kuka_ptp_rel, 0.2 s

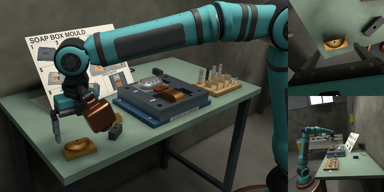R joints -50 13 91 0 76 -117, 526 556 894, 0 0 -100, -23 -97 0, 109. Camera -72 929 1332, 62 -66 -42, -72 -69 3

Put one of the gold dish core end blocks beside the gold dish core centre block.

PTP_REL {A1 0.07, A2 0.12, A3 0.29, A4 0.00, A5 -0.41, A6 -0.07}
